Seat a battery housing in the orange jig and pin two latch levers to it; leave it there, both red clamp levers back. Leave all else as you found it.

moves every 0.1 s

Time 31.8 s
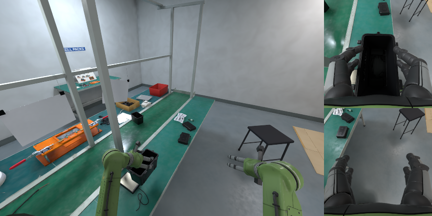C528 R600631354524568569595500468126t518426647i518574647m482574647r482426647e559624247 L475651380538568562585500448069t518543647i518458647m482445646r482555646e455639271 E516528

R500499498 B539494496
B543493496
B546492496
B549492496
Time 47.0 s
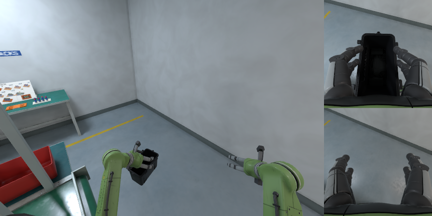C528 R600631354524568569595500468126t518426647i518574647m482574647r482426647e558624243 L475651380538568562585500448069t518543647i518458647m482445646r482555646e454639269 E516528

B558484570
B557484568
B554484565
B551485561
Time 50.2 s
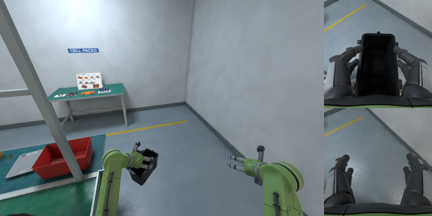C528 R600631353524568569595500468126t518426647i518574647m482574647r482426647e559624246 L475651380538568562585500448069t518543647i518458647m482445646r482555646e455639270 E516528

B510500504
B510500505
B510500505
B510500505
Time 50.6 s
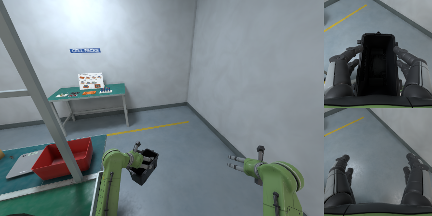C528 R600631353524568569595500468126t518426647i518574647m482574647r482426647e559624246 L475651380538568562585500448069t518543647i518458647m482445646r482555646e455639270 E516528

B511500505
B511500505
B511500505
B511500505
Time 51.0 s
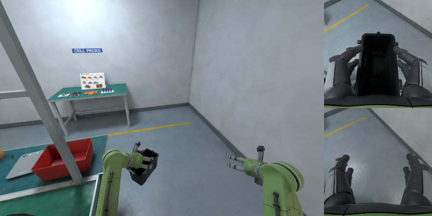C528 R600631353524568569595500468126t518426647i518574647m482574647r482426647e559624245 L475651380538568562585500448069t518543647i518458647m482445646r482555646e455639270 E516528

B511499505
B511499505
B511500505
B511500504
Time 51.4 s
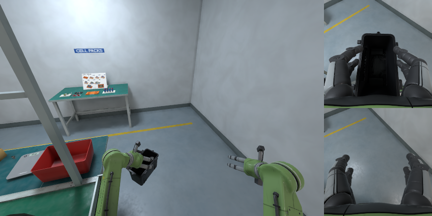C528 R600631353524568569595500468126t518426647i518574647m482574647r482426647e559624246 L475651380538568562585500448069t518543647i518458647m482445646r482555646e454639270 E516528

B511500504
B511500505
B510500505
B510500505
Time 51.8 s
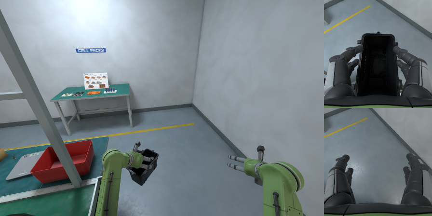C528 R600631353524568569595500468126t518426647i518574647m482574647r482426647e559624245 L475651380538568562585500448069t518543647i518458647m482445646r482555646e455639270 E516528

B510500505
B510500504
B509500504
B509500504
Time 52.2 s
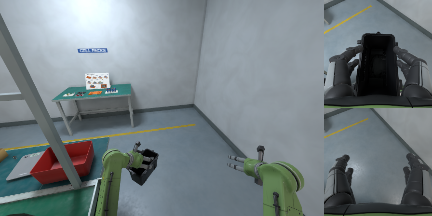C528 R600631353524568569595500468126t518426647i518574647m482574647r482426647e559624246 L475651380538568562585500448069t518543647i518458647m482445646r482555646e455639270 E516528

B509500504
B508500503
B507500503
B507500503
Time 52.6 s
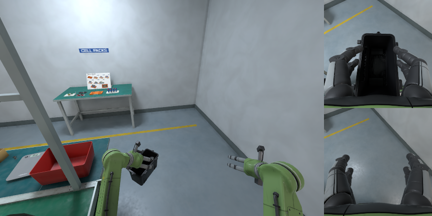C528 R600631353524568569595500468126t518426647i518574647m482574647r482426647e559624246 L475651380538568562585500448069t518543647i518458647m482445646r482555646e455639270 E516528

B507500503
B506500503
B505500503
B505500503
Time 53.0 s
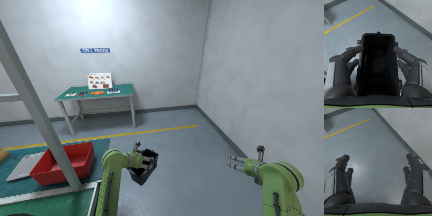C528 R600631353524568569595500468126t518426647i518574647m482574647r482426647e559624246 L475651380538568562585500448069t518543647i518458647m482445646r482555646e455639270 E516528

B505500502
B504500501
B503500501
B503500501
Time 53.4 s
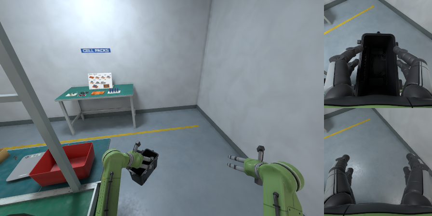C528 R600631353524568569595500468126t518426647i518574647m482574647r482426647e559624246 L475651380538568562585500448069t518543647i518458647m482445646r482555646e455639270 E516528

B502500501
hold
hold
B503500502
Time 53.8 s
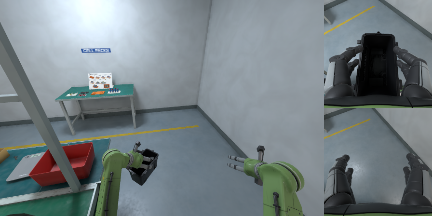C528 R600631353524568569595500468126t518426647i518574647m482574647r482426647e559624246 L475651380538568562585500448069t518543647i518458647m482445646r482555646e455639270 E516528

B511500505
B521500510
B531500514
B540500518
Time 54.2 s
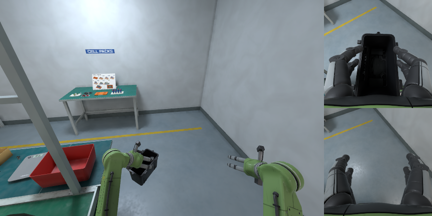C528 R601631354524568570595500468126t518426647i518574647m482574647r482426647e560624248 L475650381538568563585500448069t518543647i518458647m482445646r482555646e455639272 E516528

B547500521
B552501523
B554501524
B553501524
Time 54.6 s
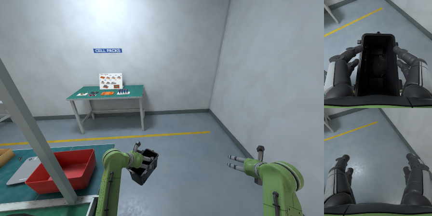C528 R600632353524568569595500468126t518426647i518574647m482574647r482426647e558624243 L475651380538568562585500448069t518543647i518458647m482445646r482555646e454639268 E516528

B550500523
R499498497 B547500521
B541500518
B532501515
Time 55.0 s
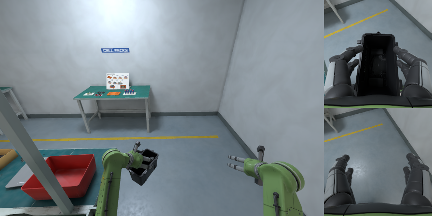C528 R600632353524568569595500468126t518426647i518574647m482574647r482426647e558624243 L474651379538568562585500448069t518543647i518458647m482445646r482555646e454639267 E516528

B522500511
B512500506
B505500502
B506500502
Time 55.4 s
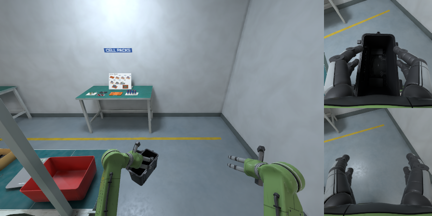C528 R600631353524568569595500468126t518426647i518574647m482574647r482426647e559624245 L475650379538568562585500448069t518543647i518458647m482445646r482555646e455639269 E516528

B513499504
B521499507
B528498510
B535498513
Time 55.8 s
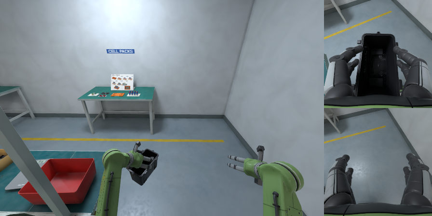C528 R601631354524568570595500468126t518426647i518574647m482574647r482426647e559624245 L475651380538568562585500448069t518543647i518458647m482445646r482555646e455639270 E516528

B541498515
B545498517
B549498518
B553498519
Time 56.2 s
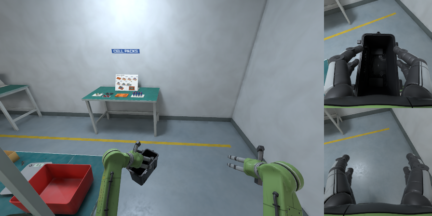C528 R601631354524568570595500468126t518426647i518574647m482574647r482426647e558624244 L475650380538568562585500448069t518543647i518458647m482445646r482555646e454639269 E516528

B556497520
B557497521
B558498522
B558498522
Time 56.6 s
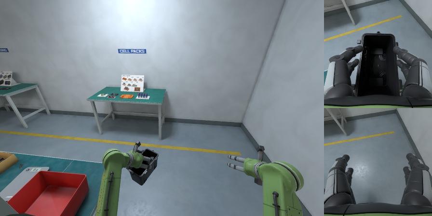C528 R600632353524568569595500468126t518426647i518574647m482574647r482426647e558624243 L475651380538568562585500448069t518543647i518458647m482445646r482555646e454639268 E516528

B557498521
B556497520
B553497519
B549498518
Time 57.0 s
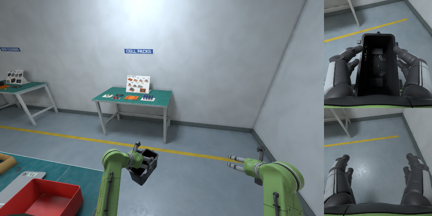C528 R600632353524568569595500468126t518426647i518574647m482574647r482426647e558624243 L475651380538568562585500448069t518543647i518458647m482445646r482555646e454639267 E516528

B544498516
B539498514
B533498512
B527499510
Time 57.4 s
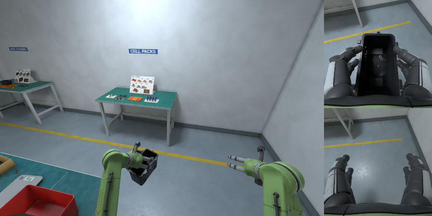C528 R600631353524568569595500468126t518426647i518574647m482574647r482426647e558624243 L475651379538568562585500448069t518543647i518458647m482445646r482555646e454639268 E516528

B521499508
B514499505
hold
B504500502
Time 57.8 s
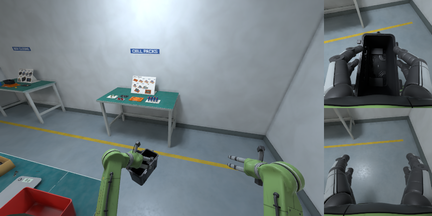C528 R600632352524568569595500468126t518426647i518574647m482574647r482426647e559624245 L474651379538568562585500448069t518543647i518458647m482445646r482555646e454639269 E516528

B509499505
B516497509
B524495513
B532494516
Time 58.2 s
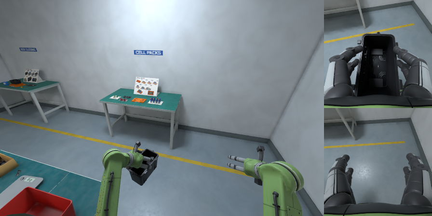C528 R601631354524568570595500468126t518426647i518574647m482574647r482426647e559624246 L475650381538568563585500448069t518543647i518458647m482445646r482555646e455639271 E516528

B539493519
B544493522
B548492525
B552491527
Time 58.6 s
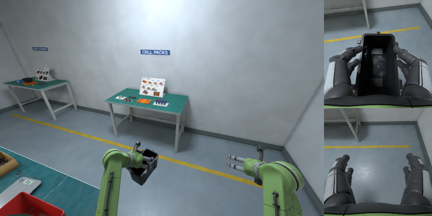C528 R601631354524568569595500468126t518426647i518574647m482574647r482426647e558624244 L475651380538568562585500448069t518543647i518458647m482445646r482555646e454639269 E516528

B555491529
B557491530
B558491530
B558491530
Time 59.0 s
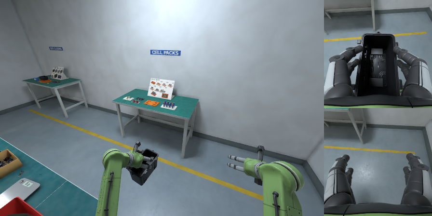C528 R600632353524568569595500468126t518426647i518574647m482574647r482426647e558624243 L475651380538568562585500448069t518543647i518458647m482445646r482555646e454639268 E516528

B558491530
B556491529
B552491527
B548492524
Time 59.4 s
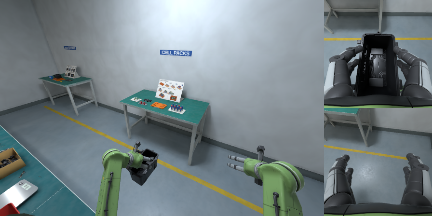C528 R600632353524568569595500468126t518426647i518574647m482574647r482426647e558624242 L475651379538568562585500448069t518543647i518458647m482445646r482555646e454639267 E516528

B543492522
B537493519
B531495517
B525496513
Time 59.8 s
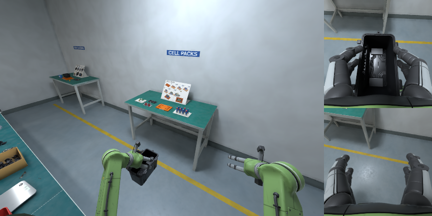C528 R600632353524568569595500468126t518426647i518574647m482574647r482426647e558624244 L474651379538568562585500448069t518543647i518458647m482445646r482555646e454639268 E516528

B517497509
B509498505
B505499503
B507497507
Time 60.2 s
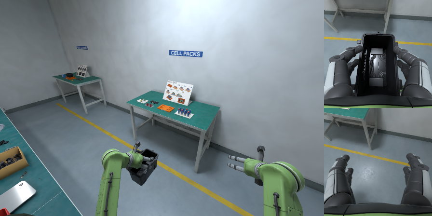C528 R600631353524568569595500468126t518426647i518574647m482574647r482426647e559624245 L475650380538568562585500448069t518543647i518458647m482445646r482555646e455639270 E516528

B515494515
B524491524
B532489532
B539487540
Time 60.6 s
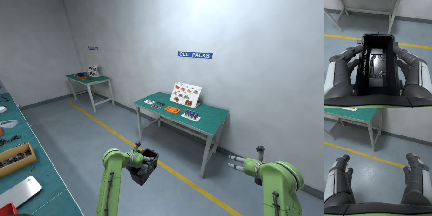C528 R601631354524568570595500468126t518426647i518574647m482574647r482426647e558624245 L475650381538568562585500448069t518543647i518458647m482445646r482555646e455639270 E516528

B546485546
B551483551
B554482555
B557482558
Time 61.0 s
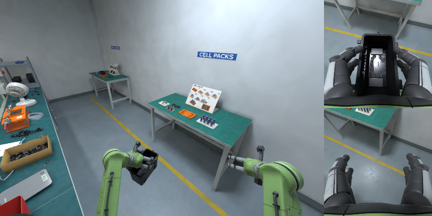C528 R600631354524568569595500468126t518426647i518574647m482574647r482426647e558624243 L475651380538568562585500448069t518543647i518458647m482445646r482555646e454639269 E516528

B558482559
B557482558
B555482556
B553483553
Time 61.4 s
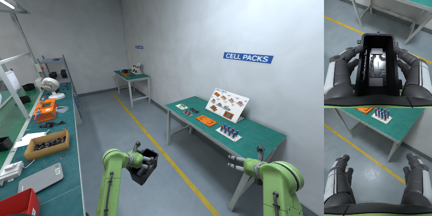C528 R600632353524568569595500468126t518426647i518574647m482574647r482426647e557624242 L474651380538568562585500448069t518543647i518458647m482445646r482555646e453639268 E516528

B548485548
B542486543
B535488537
B528490529
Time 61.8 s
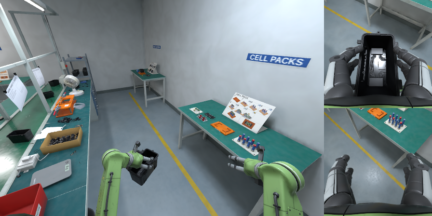C528 R600632353524568569595500468126t518426647i518574647m482574647r482426647e558624245 L474651379538568562585500448069t518543647i518458647m482445646r482555646e454639269 E516528

B521493520
B512496512
hold
hold
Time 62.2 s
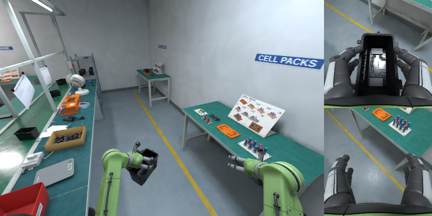C528 R600632352524568569595500468126t518426647i518574647m482574647r482426647e558624245 L474651379538568562585500448069t518543647i518458647m482445646r482555646e454639269 E516528

hold
hold
hold
R501501501
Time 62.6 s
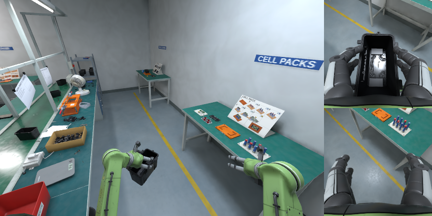C528 R601631353524568569595500468126t518426647i518574647m482574647r482426647e559624246 L475651380538568562585500448069t518543647i518458647m482445646r482555646e455639270 E516528

hold
hold
hold
hold
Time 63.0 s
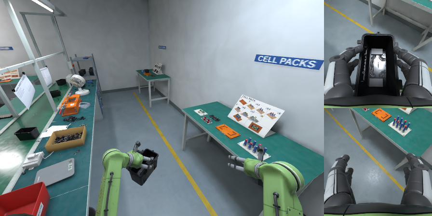C528 R600631353524568569595500468126t518426647i518574647m482574647r482426647e559624246 L475651380538568562585500448069t518543647i518458647m482445646r482555646e455639270 E516528

hold
hold
hold
hold
hold
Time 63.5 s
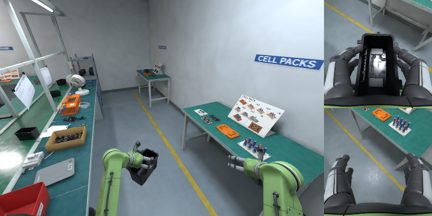C528 R600631353524568569595500468126t518426647i518574647m482574647r482426647e559624246 L475651380538568562585500448069t518543647i518458647m482445646r482555646e455639270 E516528

hold
hold
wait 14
B503500501
B508500504
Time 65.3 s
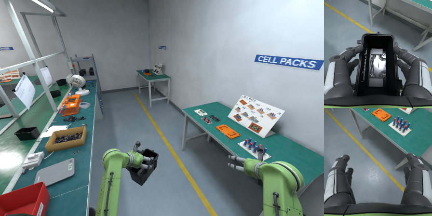C528 R601631354524568570595500468126t518426647i518574647m482574647r482426647e559624246 L475650380538568562585500448069t518543647i518458647m482445646r482555646e455639271 E516528

B514500506
B520500509
B526500512
B532499514
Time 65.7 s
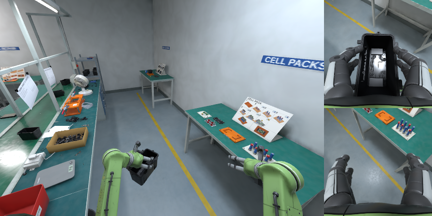C528 R601631354524568570595500468126t518426647i518574647m482574647r482426647e559624245 L475651380538568562585500448069t518543647i518458647m482445646r482555646e455639270 E516528

B537499516
B542500518
B546500520
B550500522
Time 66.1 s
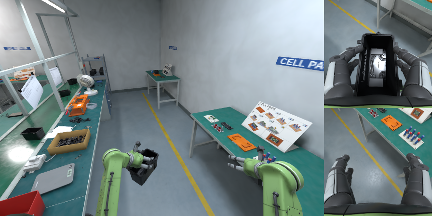C528 R600631354524568569595500468126t518426647i518574647m482574647r482426647e558624244 L475651380538568562585500448069t518543647i518458647m482445646r482555646e454639269 E516528

B553500524
B556500525
B558500526
B560500526
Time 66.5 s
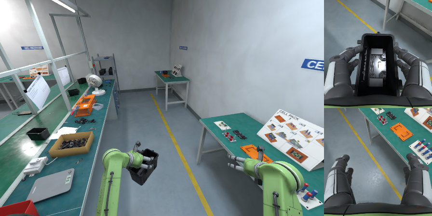C528 R600631353524568569595500468126t518426647i518574647m482574647r482426647e558624243 L475651380538568562585500448069t518543647i518458647m482445646r482555646e454639268 E516528

B561500527
B561500527
B560500527
B559500526
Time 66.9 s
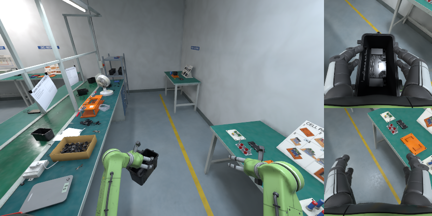C528 R600631353524568569595500468126t518426647i518574647m482574647r482426647e558624242 L475651380538568562585500448069t518543647i518458647m482445646r482555646e454639267 E516528

B558500525
B555500524
B552500523
B549500522
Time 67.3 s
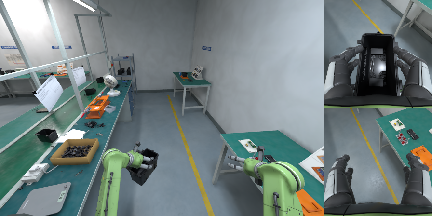C528 R600631353524568569595500468126t518426647i518574647m482574647r482426647e558624243 L475651380538568562585500448069t518543647i518458647m482445646r482555646e454639267 E516528

B545499520
B540499518
B535500515
B530500513
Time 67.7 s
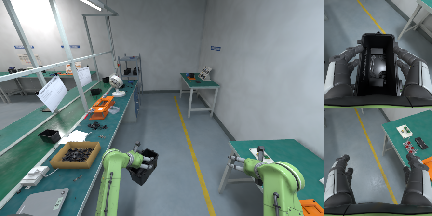C528 R600631353524568569595500468126t518426647i518574647m482574647r482426647e558624243 L474651379538568562585500448069t518543647i518458647m482445646r482555646e454639268 E516528

B525500511
B519500509
B512500506
B506500503
